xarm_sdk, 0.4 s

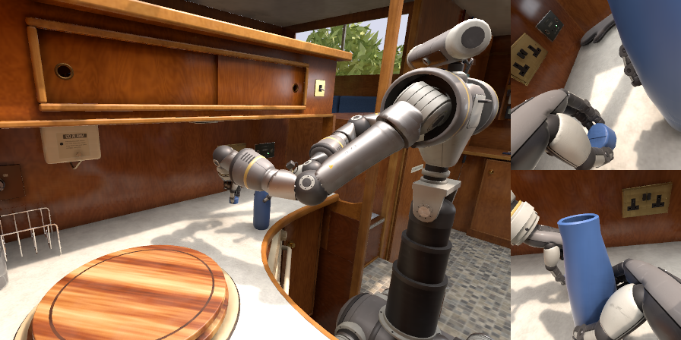R 479 320 998, 20 72 -67, 97 -26 1, 48, tips 13 9 105, 18 69 105, 3 71 105, -10 72 102, -23 67 92. L 567 373 977, 0 0 -100, -60 80 0, 26, tips 12 -19 104, 20 -57 105, 4 -58 105, -8 -36 47, -18 -35 43. Camera -211 991 1345, 71 -66 -25, -67 -74 4
right.set_servo_cartesian([478.6, 320.5, 998.1, 179.5, -47.9, 75.3])
right.set_gripper_position(511)
right.move_thumb(13.3, 9.1, 104.5)
right.move_index(18.0, 69.3, 105.4)
right.move_middle(3.3, 71.1, 105.3)
right.move_ring(-10.5, 72.2, 102.3)
right.move_little(-23.4, 66.6, 91.9)
left.set_servo_cartesian([567.3, 372.8, 976.7, 179.9, 0.3, -142.8])
left.set_gripper_position(274)
left.move_thumb(11.9, -19.1, 104.4)
left.move_index(19.7, -57.4, 105.3)
left.move_middle(4.3, -58.0, 105.4)
left.move_ring(-8.3, -35.6, 46.9)
left.move_little(-18.4, -34.9, 42.7)

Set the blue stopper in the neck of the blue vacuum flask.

right.set_servo_cartesian([478.6, 320.3, 998.0, 179.7, -47.9, 75.1])
right.set_gripper_position(356)
right.move_thumb(15.1, 39.7, 97.5)
right.move_index(17.2, 53.4, 103.3)
right.move_middle(3.4, 62.3, 104.1)
right.move_ring(-9.9, 67.5, 102.3)
right.move_little(-23.4, 66.5, 91.9)
left.set_servo_cartesian([538.1, 370.6, 1070.0, 179.8, 0.1, -125.3])
left.set_gripper_position(117)
left.move_thumb(14.6, -48.9, 93.4)
left.move_index(17.7, -42.8, 100.5)
left.move_middle(4.3, -42.3, 98.7)
left.move_ring(-8.3, -35.8, 46.7)
left.move_little(-17.9, -34.1, 43.5)
